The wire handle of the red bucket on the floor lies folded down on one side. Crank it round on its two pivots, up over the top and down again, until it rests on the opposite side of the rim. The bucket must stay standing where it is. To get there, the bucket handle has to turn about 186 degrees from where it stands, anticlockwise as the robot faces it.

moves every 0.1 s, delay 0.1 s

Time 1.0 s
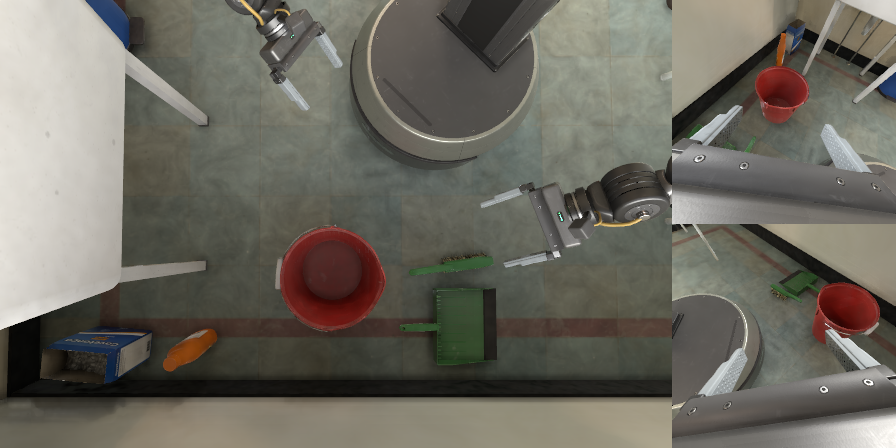C588 R489684327555566448445481418110e438586397 L572676252425559471464501593110e673594274

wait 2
R500499500 L500499500
Re497501502 Le502502498
Re495503503 Le504504496
Re494504503 Le504505495
Re494504503 Le504504494
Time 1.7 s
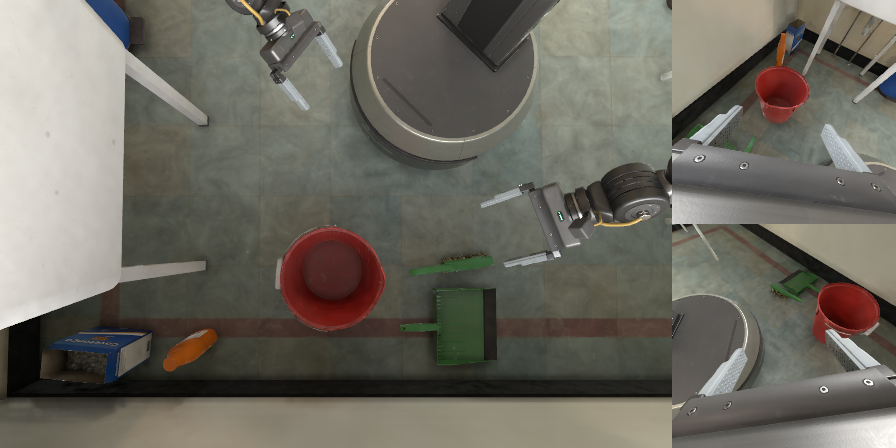C588 R490684327555566448445481418110e437587398 L572676252425559471464501593110e673595273

Re493505504 Le505505494
Re493506504 Le505506494
Re492506505 L500499500e505506493
R500499500e492506505 Le505506492
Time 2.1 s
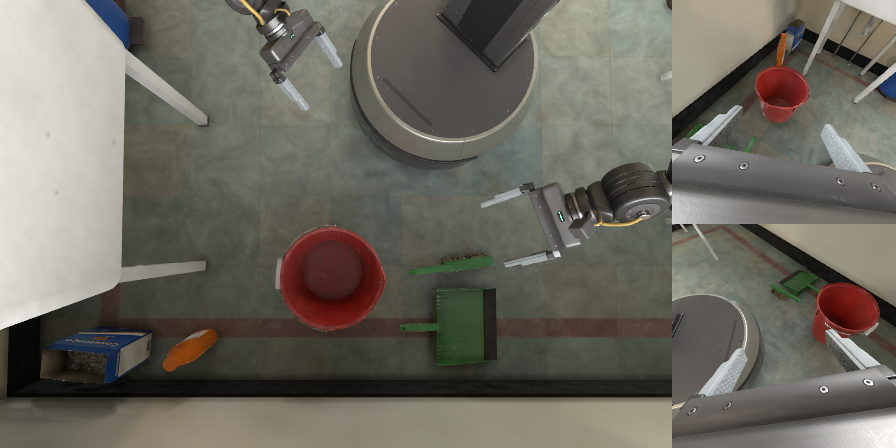C588 R489684327555566448445481418110e434589399 L572676252425559471464501593110e675597271

Re492507505 Le505507492
Re493507505 Le504507492
Re494507505 Le504506492
Re494507505 Le503506492
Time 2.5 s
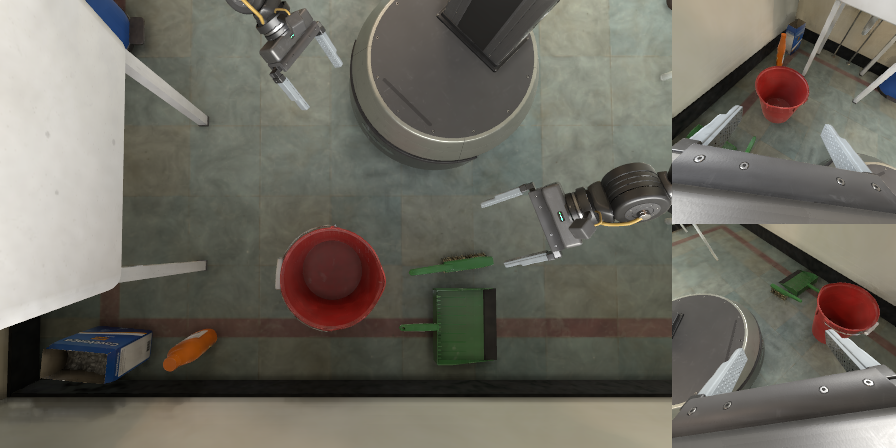C588 R489684327555566448445481418110e431591401 L572676252425559471464501593110e677600267

Re494507505 Le503506492
Re495507504 Le502506491
Re495508504 L500501500e502505491
Re496507504 Le501505492
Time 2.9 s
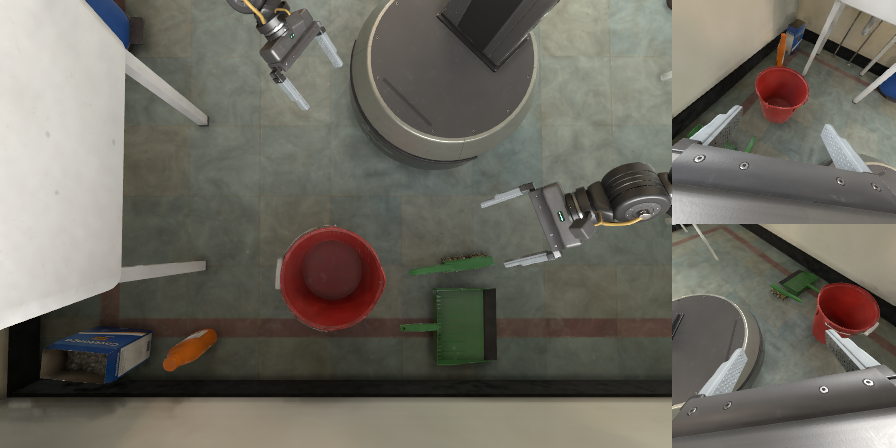C588 R489684327555566448445481418110e429594403 L572676252425559470464501593110e679602264

R500500500e497506503 Le501504494
Re498505502 Le501503495
R500501500
Re499503501 Le500502498
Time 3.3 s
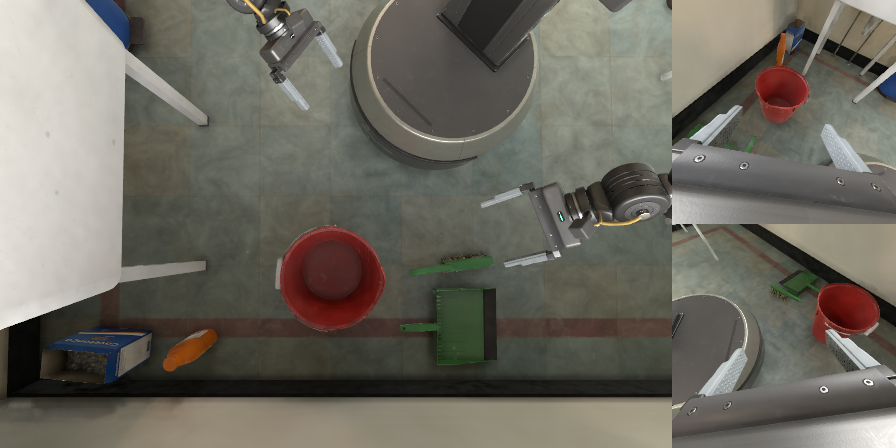C588 R489684327555566448445481418110e427597405 L572676252425559471464501593110e679603261

hold
hold
hold
hold
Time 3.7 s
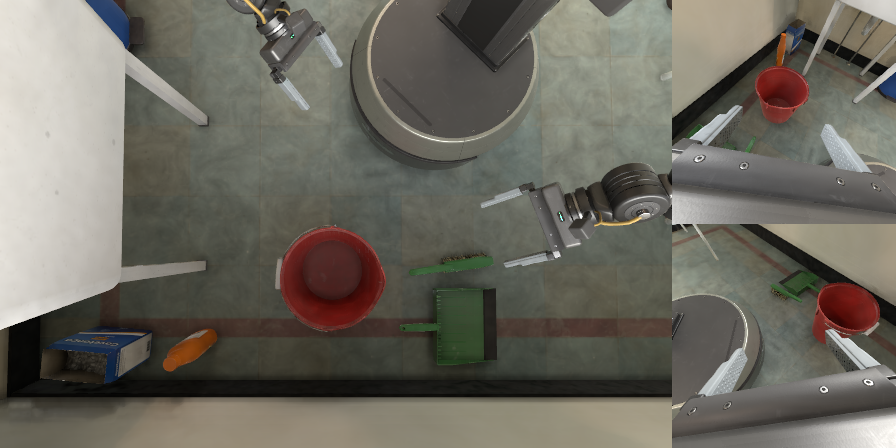C588 R489684327555566448445481418110e427597405 L572676252425559471464501593110e679604260

L480496491501495504500
L460491481501489509500
L449488477502487510500
L450488477503487510500
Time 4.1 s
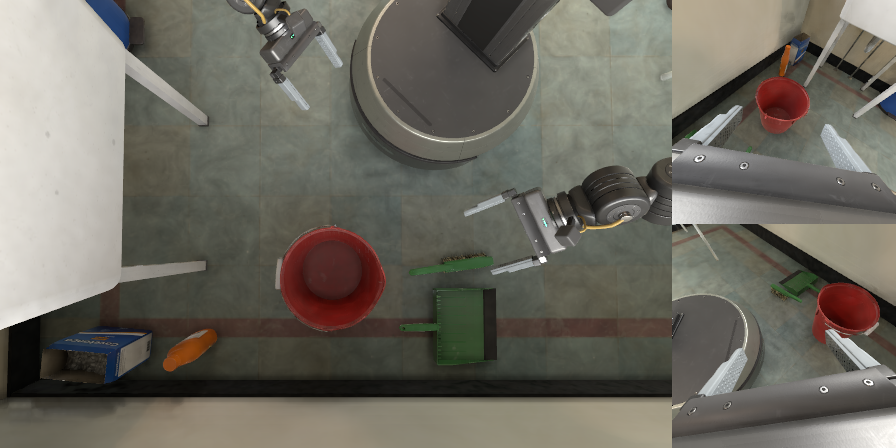C588 R489684327555566448445481418110e427598405 L562674247424554464455496589110e677612263

L450488478503487509500
L450489479504487508500
L450489480505488507500
L451489481506489506500
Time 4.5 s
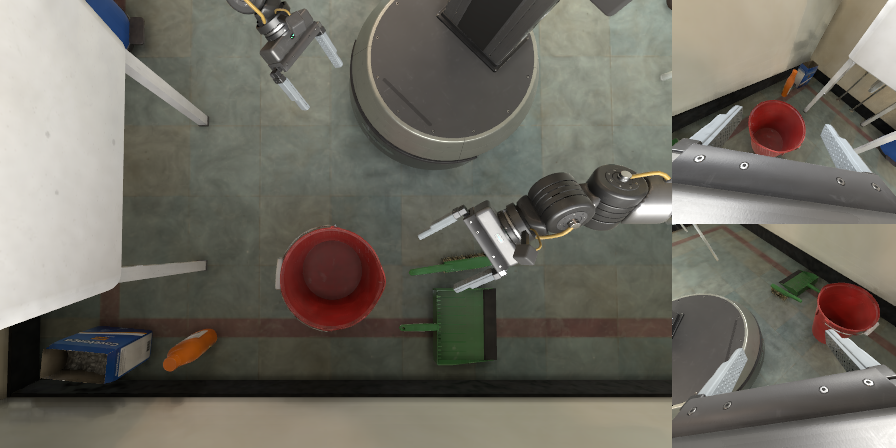C588 R489684327555566448445481418110e427598405 L541669238425546452441486579110e661633266

L450489481506489506500
L450490481506489504500
L450491483507490503500
L451491484508490502500
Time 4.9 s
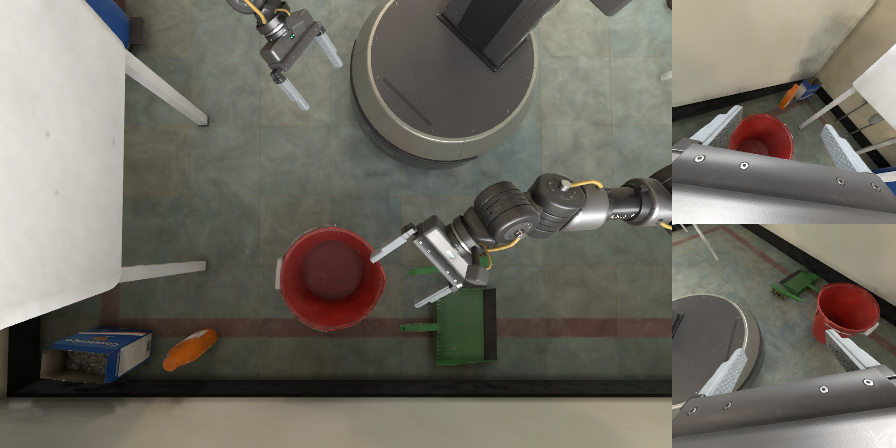C588 R489684327555566448445481418110e427598405 L520665229430546445430475567110e639646266

L450490485508490500500
L451491486509490498500
L451491487509489497500
L451491487510489495500
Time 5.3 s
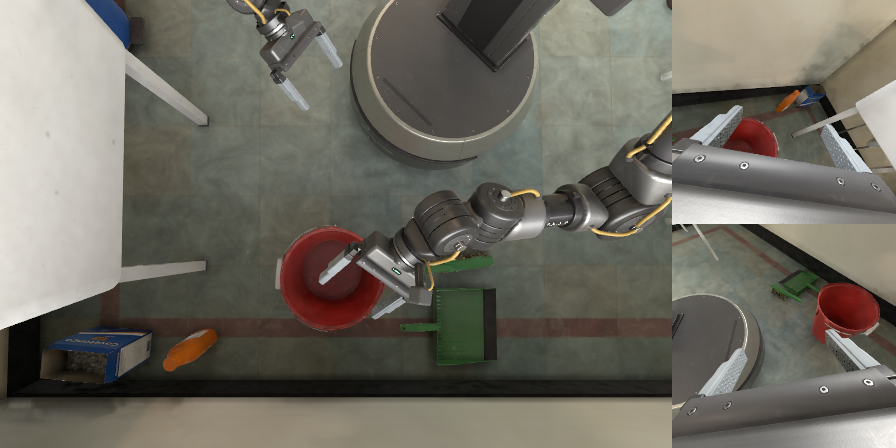C588 R489684327555566448445481418110e427598405 L500661223439553441422467553110e612650265

L452491489510489493500
L454491491511489491497
L458491494510489489500
L464491497510490487500
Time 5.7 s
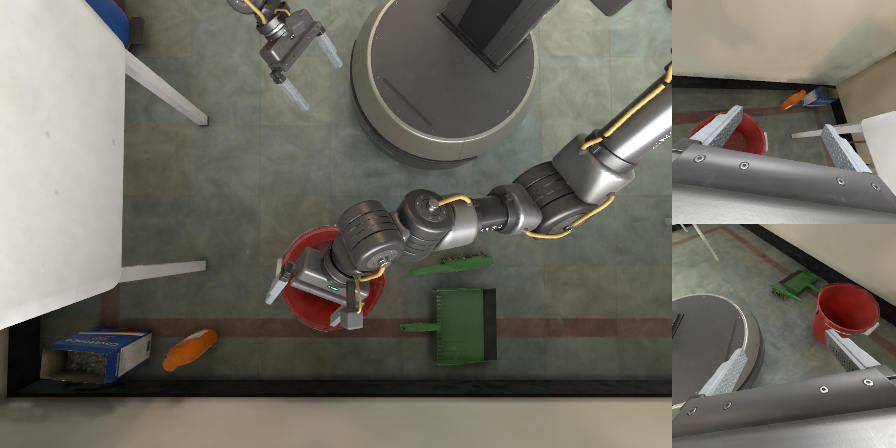C588 R489684327555566448445481418110e427598405 L480657218455568442411470534110e581645265

L472491501509490486500
L476490504509490486500
L482490508508491485500
L485489511507492484500
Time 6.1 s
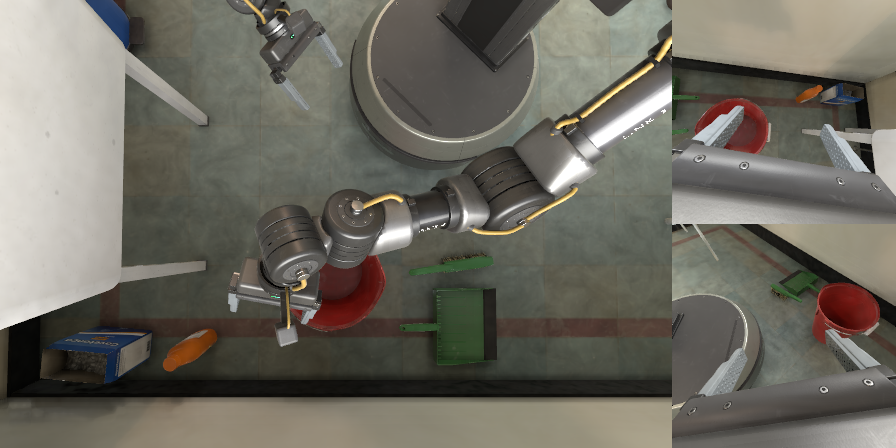C588 R489684327555566448445481418110e427598405 L468654219478582447403485518107e556629267

L490487515506492484500
L494486517505493485500
L498490512503495490500
hold
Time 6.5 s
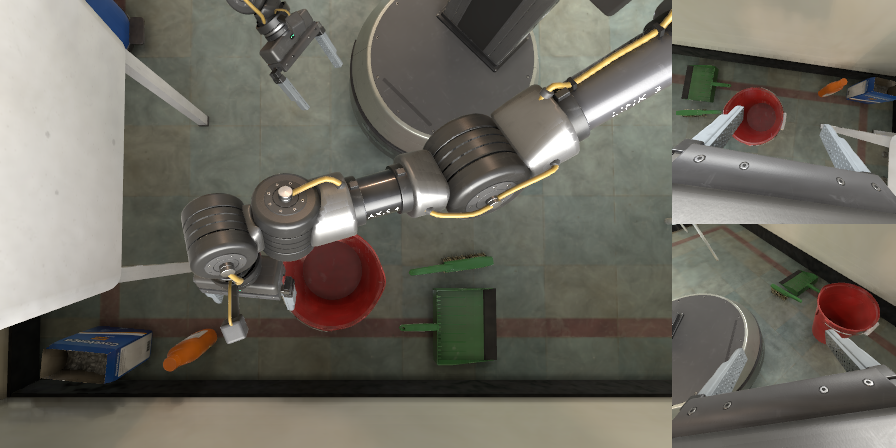C588 R489684327555566448445481418110e427598405 L464649225502588453400506507107e538611272

L501500500
hold
hold
R500501500 L500501500
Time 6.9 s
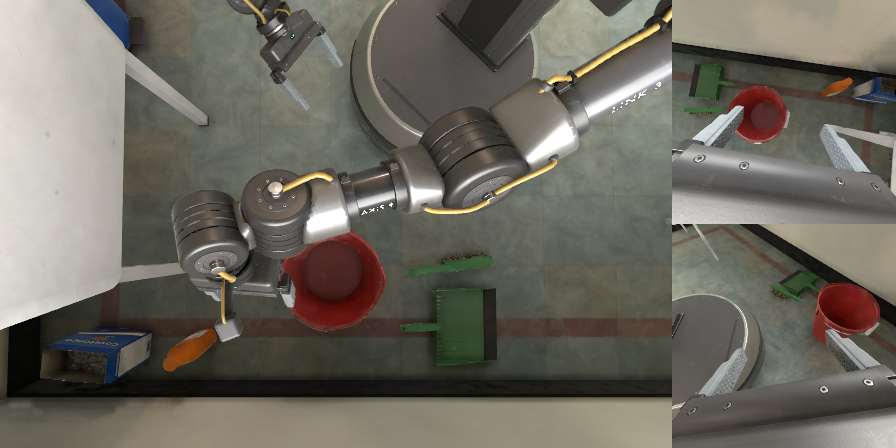C588 R489684327555566448445481418110e427598405 L464649225504588453400507506107e536609273

R500503500e500503500 L500504500e500504501
R500507500e500507500 L500507500e500508501
R500511500e500511500 L500511500e500512500
R500514500e500514500 L500514500e500515500
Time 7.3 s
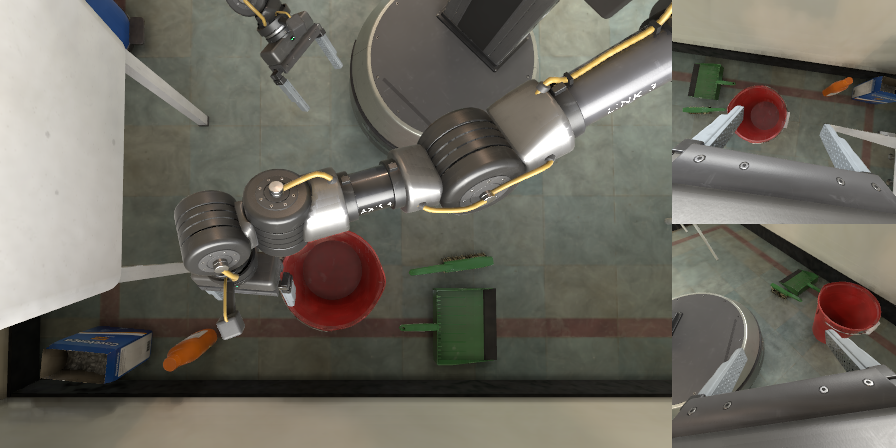C588 R489686327555566448445481418110e427599405 L464651225503588453400507506107e536610273

R500517500e500518500 L500517500e500518500
R500521500e500521500 L500521500e500521500
R500525500e501524500 L500524500e500523500
R500527500e501526499 L500527500e500523501
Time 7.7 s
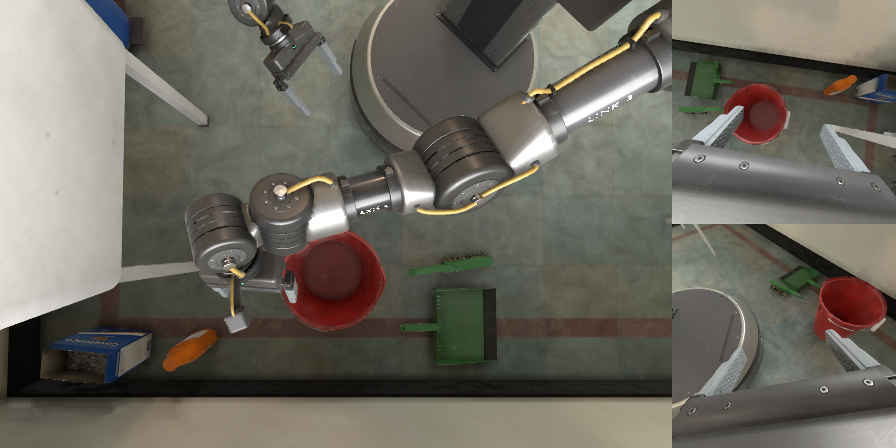C588 R489694327555566448445481418110e427606405 L464659225503588453400507506107e536618273

R500526500e501525499 L500526500e500523501
R500522500e500522500 L500522500e500522500
R500522500e500522500 L500522500e500522500
R500522500e500523500 L500522500e500522500
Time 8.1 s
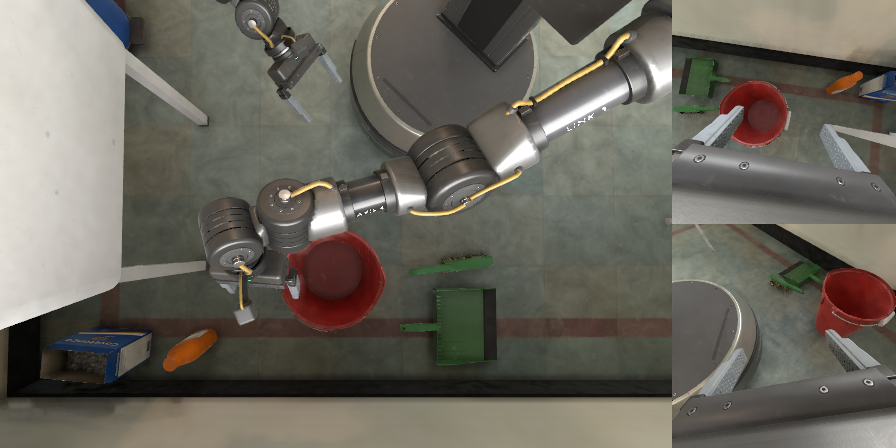C588 R489705327555566448445481418110e427616404 L464669225503588453400507506107e536627273

R501522500e500522500 L500522500e500522500
R501522500e500522500 L500522500e500523500
R500522500e500523500 L500523500e500523500
R500523500e500523501 L500524500e500523500
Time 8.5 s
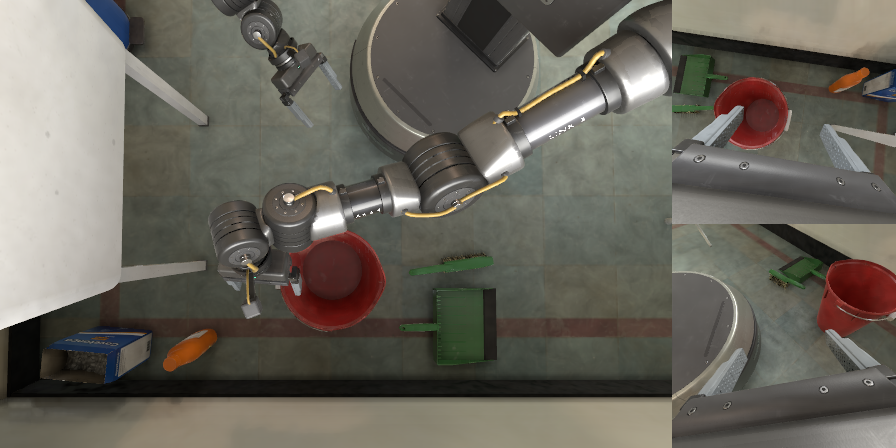C588 R490714327555566448445481418110e427626404 L464679225503588453400507506107e536636273

R500522500e500522501 L500522500e500522500
R500521500e500521500 L500520500e500522500
R500522500e500522500 L500521500e500523500
R500523500e500523500 L500523500e500524500
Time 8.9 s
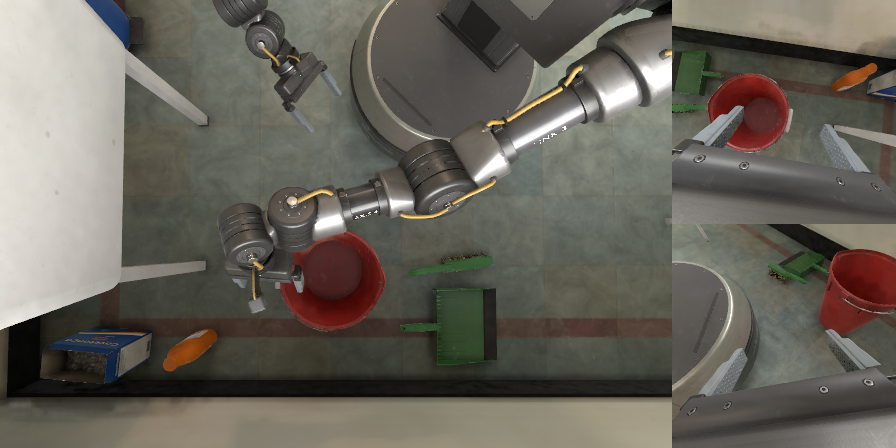C588 R489724327555566448445481418110e427635405 L464688225503588453400507506107e536646273

R500524500e500524500 L500524500e500524500
R500523500e500523501 L500523500e500523500
R500523500e500523500 L500522500e500523500
R500523501e500523500 L500523500e501523500
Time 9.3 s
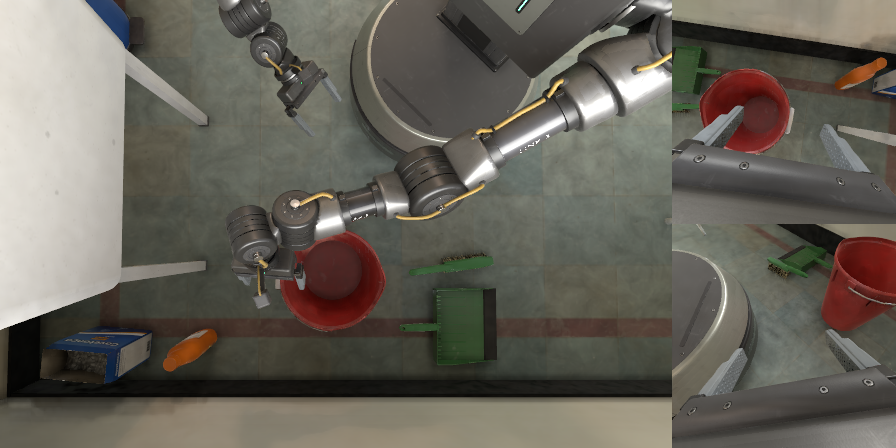C588 R489733327555566448445481418110e427645404 L464698225503588453400507506107e536656273

R500524500e500523500 L500524500e501524500
R500524500e500524500 L501524500e501524500
R500521500e500522500 L501521500e500523500
R500521500e500522501 L500521500e500522500
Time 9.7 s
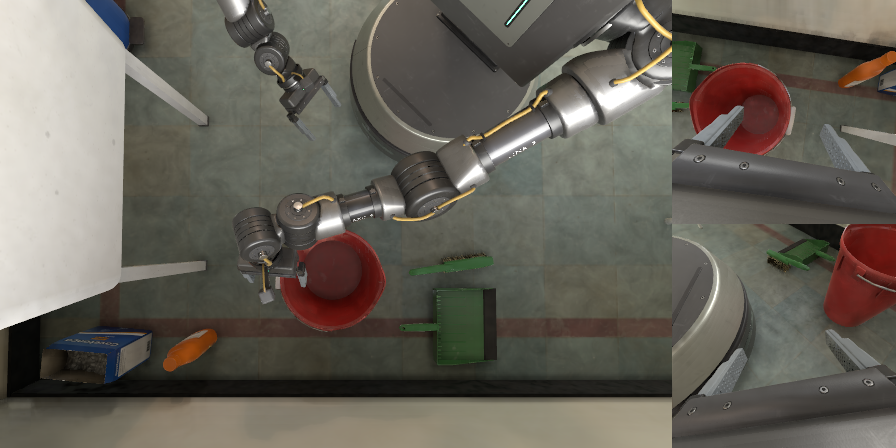C588 R489743327555566448445481418110e427655404 L464708225503588453400507506107e536665273

R500521500e500522500 L500521500e500522500
R500523500e500523500 L500523500e500522500
R500522500e500522500 L500523500e500522500
R500522500e500522500 L500522500e500522500
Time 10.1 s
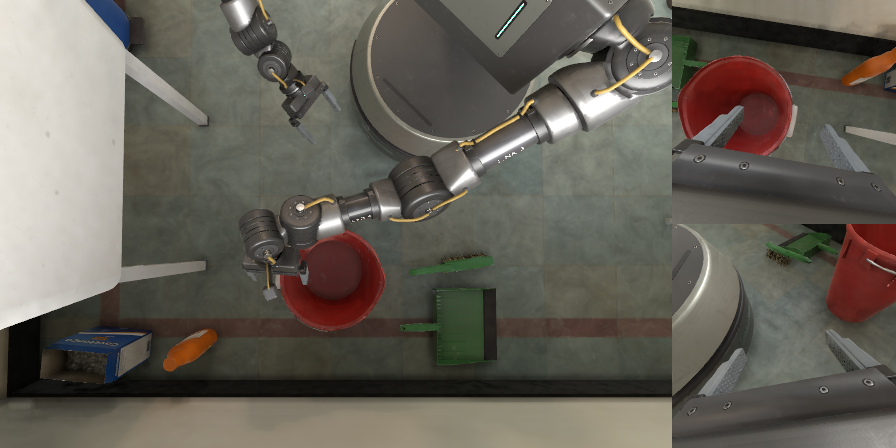C588 R489752327555566448445481418110e427664405 L464717225504588453400507506107e536675273

R500522500e500522500 L500521500e500522500
R500521500e500521500 L500521500e500522500
R500522500e500522500 L500522500e500522500
R500522500e500522500 L500522500e500522500
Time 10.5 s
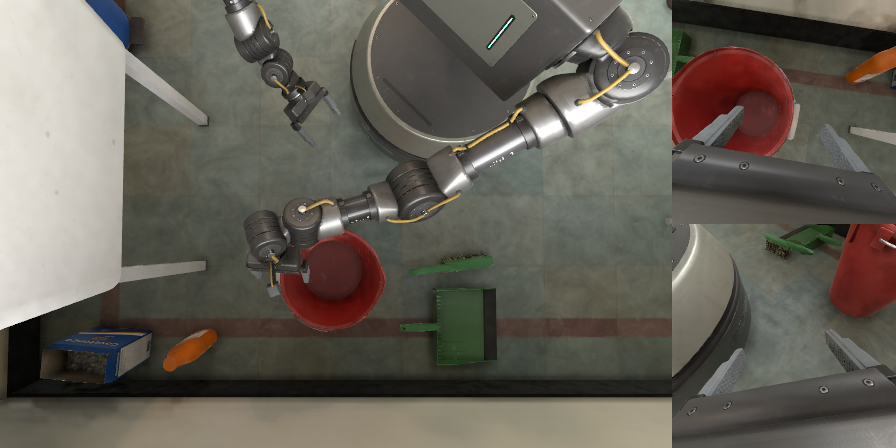C588 R489761327555566448445481418110e427673405 L464726225503588453400507506107e536684273

R500521500e500521500 L500521500e500522500
R500518500e499520501 L500518500e500522500
R500516500e499518502 L500515500e500521499
R500512500e499514501 L500512500e500515499
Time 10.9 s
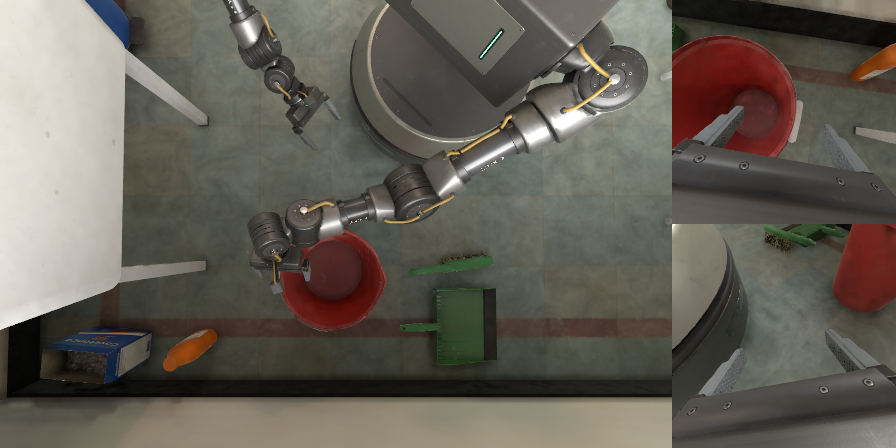C588 R489770327555566448445481418110e427682405 L464734225503588453400507506107e536693273

R500508500 L500508500e500509500
R500504500 L500504500
hold
hold
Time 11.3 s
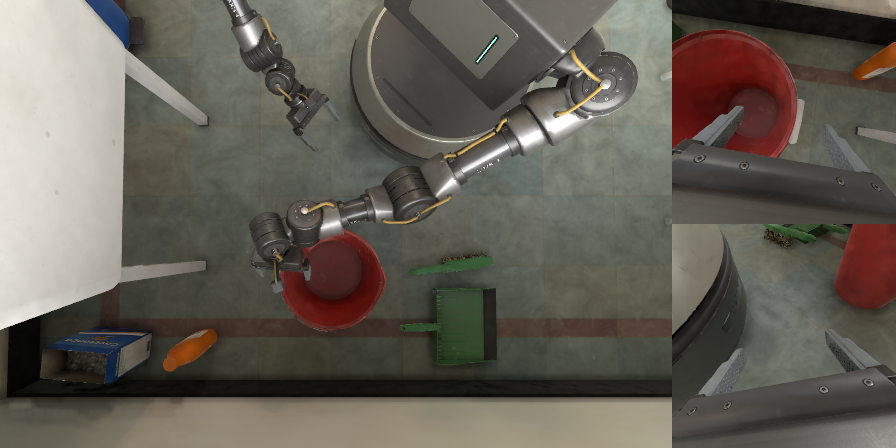C588 R489773327555566448445481418110e427686405 L464737225503588453400507506107e536697273

hold
L501503500
L502514497
L503528494501501500500
L503537492
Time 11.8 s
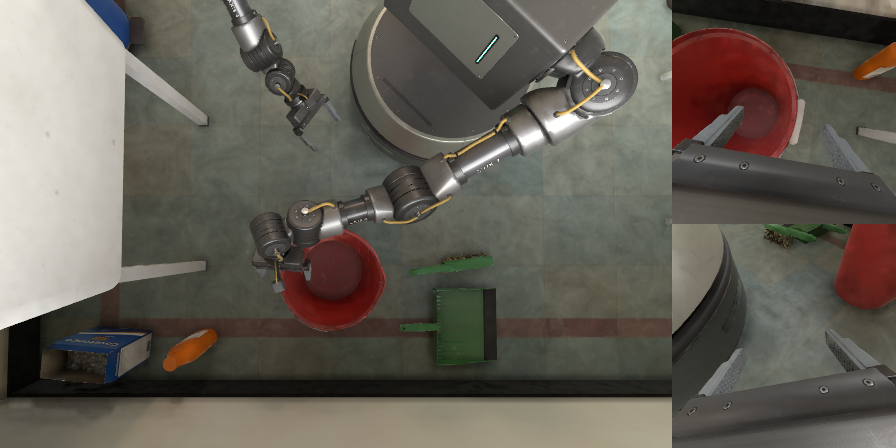C588 R489773327555566448445481418110e427686405 L464739225503588453400507506107e536698273

L504539493
L504538495
L506534496
L507522497
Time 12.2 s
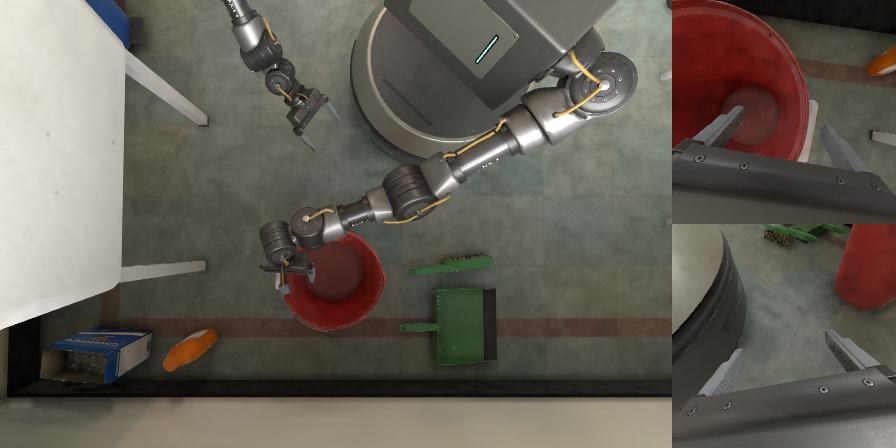C588 R489773327555566448445481418110e427686405 L466755222503589454401507507107e537700275

L509510498
L507498500
L504489500
L502480500
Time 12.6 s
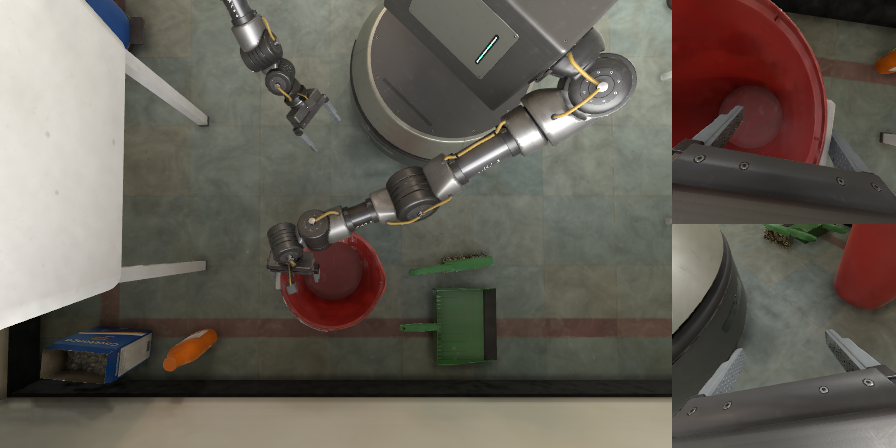C588 R489773327555566448445481418110e427686405 L469760221503589454400507507107e540705274

L502473500
L504471499
L505471499499500500500
L509467498495500500500
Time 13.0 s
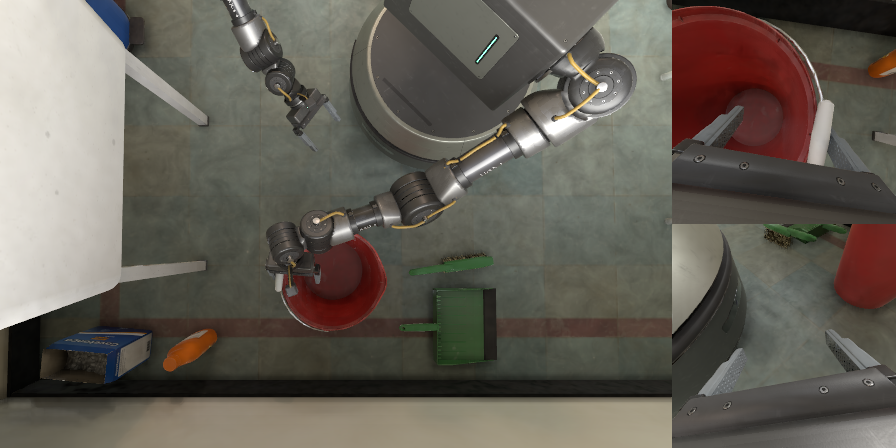C588 R489773327555566448445481418110e427686405 L470750221503589454400507507107e542705271

L512463497491500501500
L517462496489500501500
L519462497487501501473
L517466497487501500500
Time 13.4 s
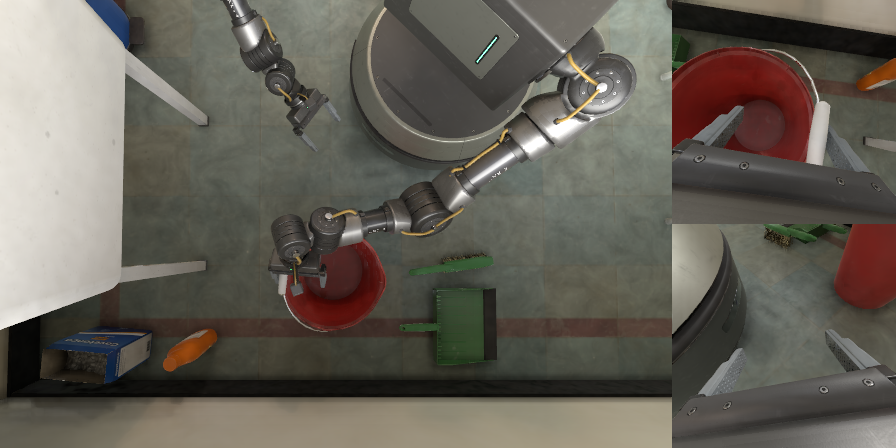C588 R489773327555566448445481418110e427686405 L475736220502583445400506507107e548708265

L512473498489501501460
L511478497491500503460
L513482497492500506460
L514489497494500507460e521501483
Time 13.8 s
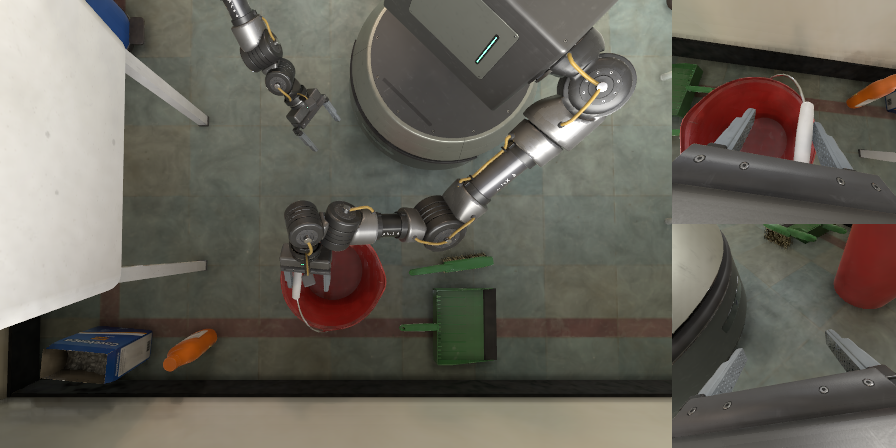C588 R489773327555566448445481418110e427686405 L481723220499573432400505507070e555707258

L514496498496500507468
L509500499498500504500
L504500500
hold
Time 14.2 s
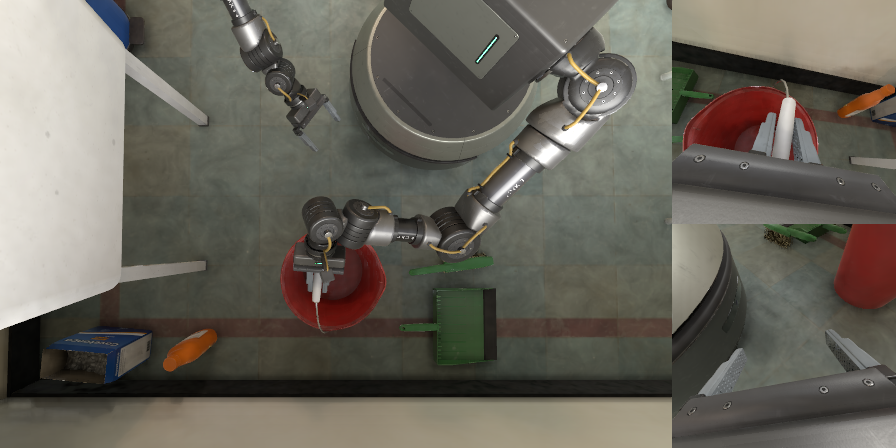C588 R489773327555566448445481418110e427686405 L486721219492568427400497507024e563708252

hold
hold
L512502498499499503500
L526503497499499506500
L537505496500499508500
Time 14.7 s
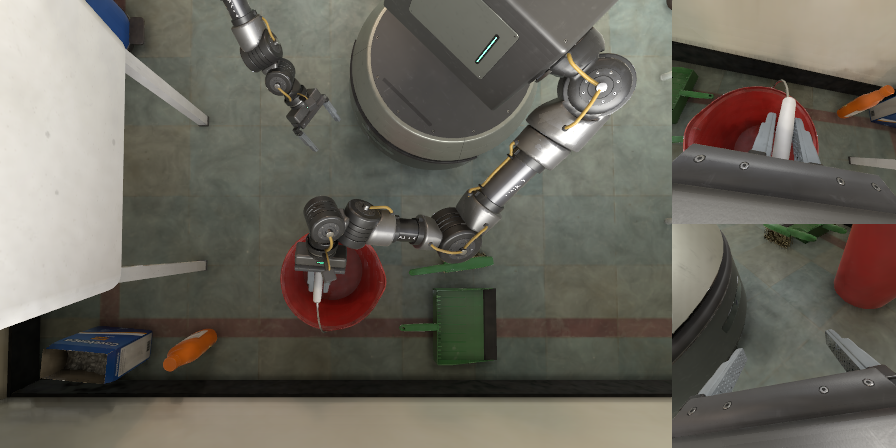C588 R489773327555566448445481418110e427686405 L487720219492567427400495507024e565709251

L541506497502500509500
L543510497504500509500
L542515497506501508500
L539519498508501506500
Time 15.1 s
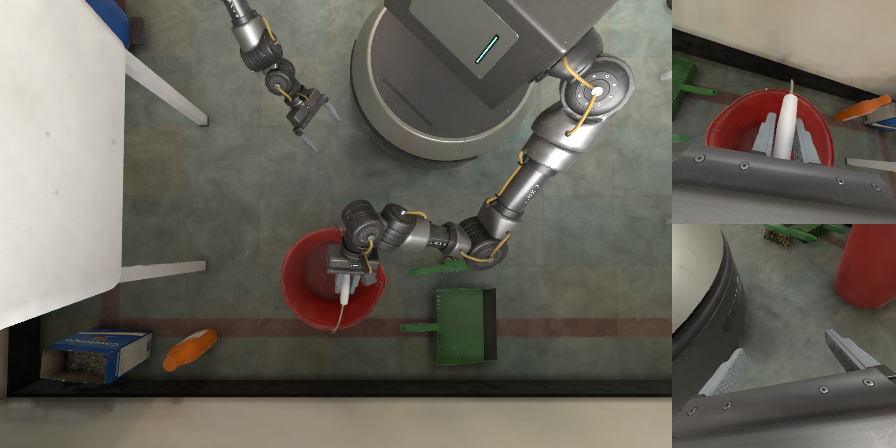C588 R489773327555566448445481418110e427686405 L504723218484568428402483506024e583717247

L537523498509502504515
L530526499510502501500e525529523
L523528500512502499521e512528528
L515529501512503499500e500526531
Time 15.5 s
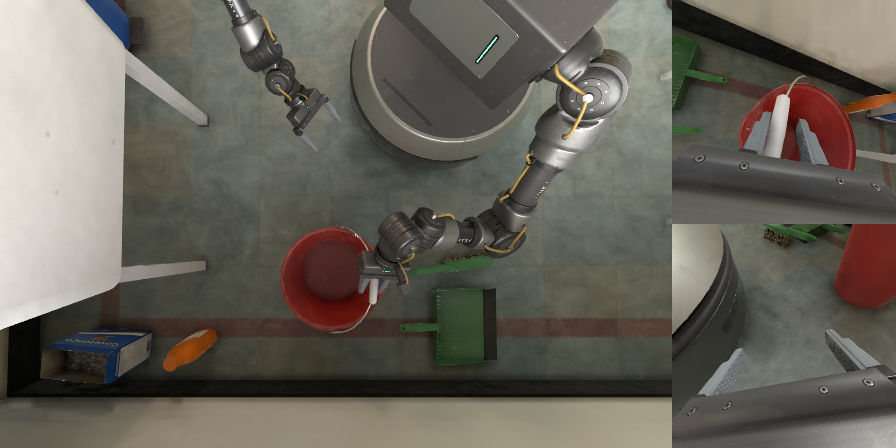C588 R489773327555566448445481418110e427686405 L519732217477575438403475506039e598730255

L512530501512503499500e496523531
L508528501
L506526500502500499500
L505525500
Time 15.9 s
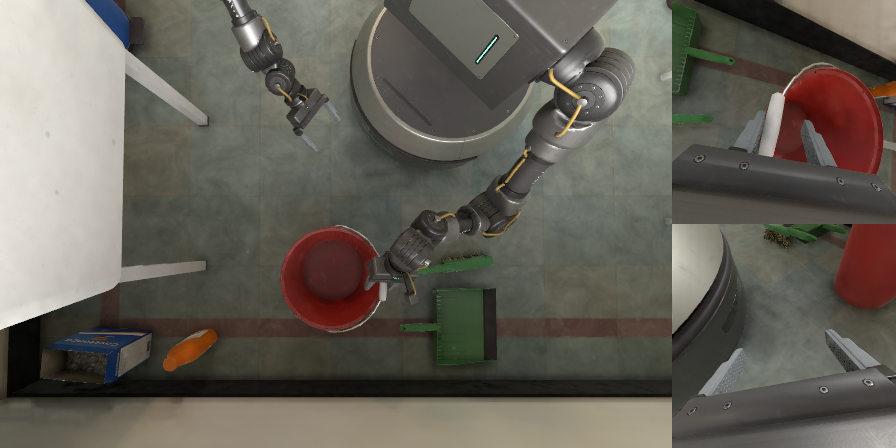C588 R489773327555566448445481418110e427686405 L524744217476584451403475506050e598739267

L503522500500500500500
L501518501
L500514500
L502510500
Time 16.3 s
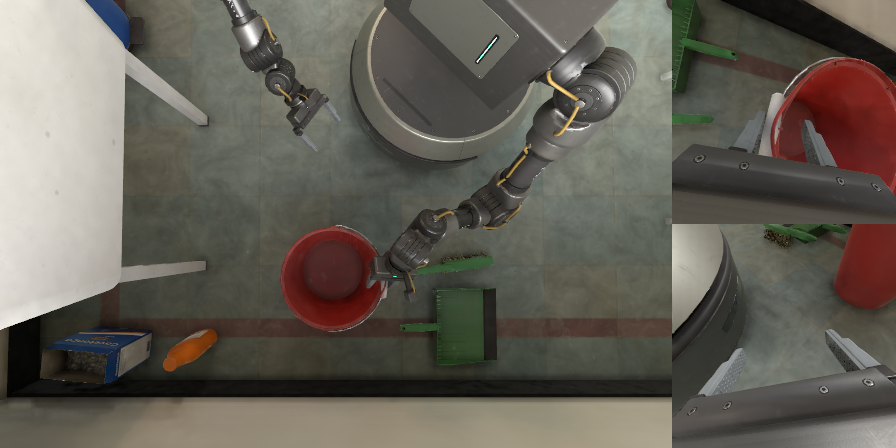C588 R489773327555566448445481418110e427686405 L526754217476584451403476506050e601743272

L503507500
hold
L501501500
hold
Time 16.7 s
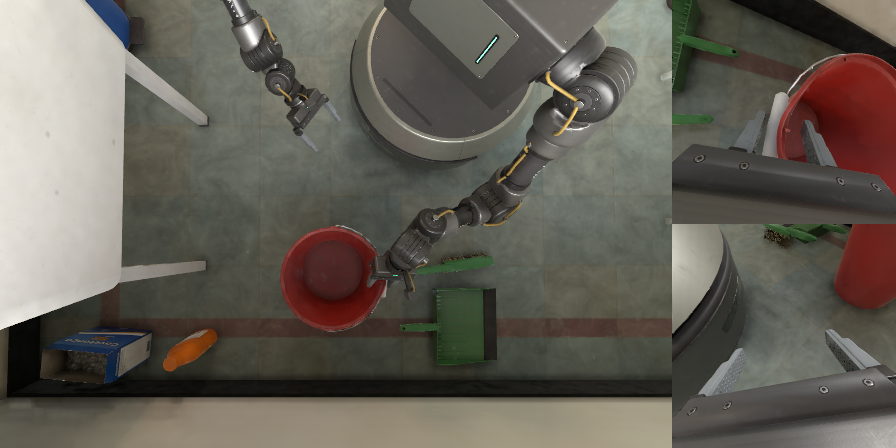C588 R489773327555566448445481418110e427686405 L527757217476584451403476506050e602744274

hold
hold
L503492505500500500516
L507482510500500500540
L510469514498501501540
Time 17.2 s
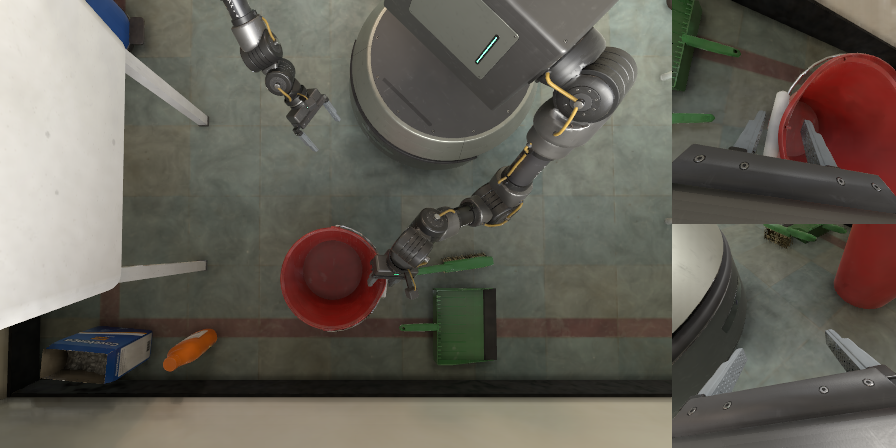C588 R489773327555566448445481418110e427686405 L528755219476584451403476506051e603744273

L510461515497501502540
L512453512493500504537e517483472
L512449508489500505500
L512451504488500506500
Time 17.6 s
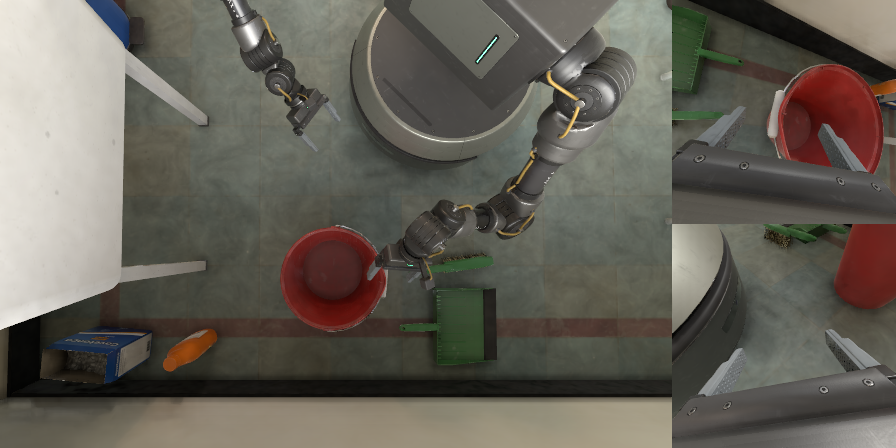C588 R489773327555566448445481418110e427686405 L532738224473579445404472508109e609739265

L510459501490500505500
L506475500494500503500
hold
hold
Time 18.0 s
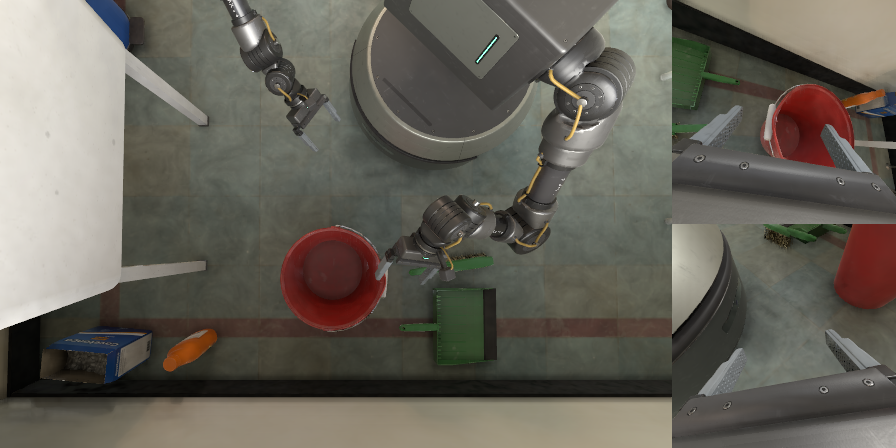C588 R489773327555566448445481418110e427686405 L536724225468570436406468512110e614732256

hold
hold
hold
hold
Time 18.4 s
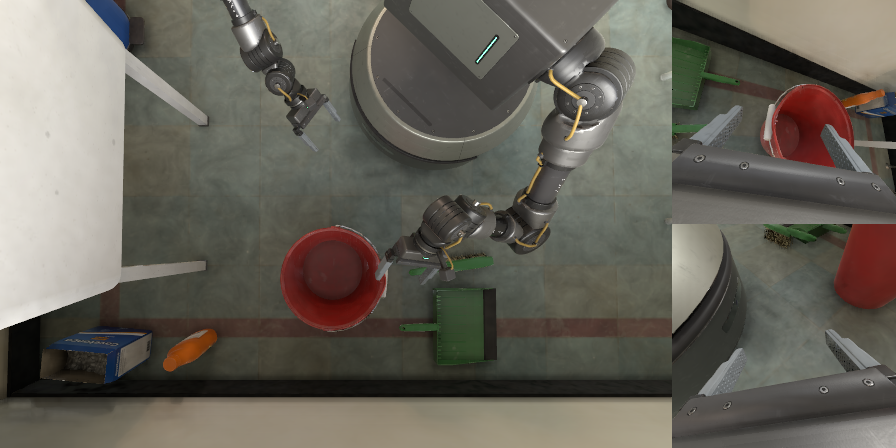C588 R489773327555566448445481418110e427686405 L536724225468570436406468512110e614732256

hold
hold
hold
hold
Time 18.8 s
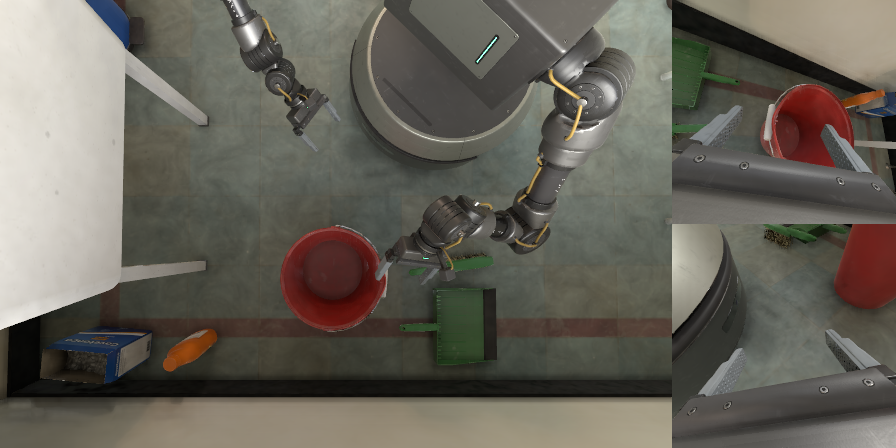C588 R489773327555566448445481418110e427686405 L536724225468570436406468512110e614732256

done
